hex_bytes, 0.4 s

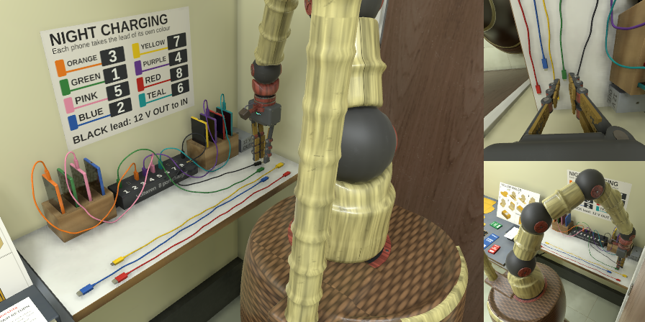R 68 641 1125, 0 100 1, -70 -1 71, 20. Base. Camera 695, 0 51 86, 100 0 0

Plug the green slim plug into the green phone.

8807FA8678178167C6D9D800800800
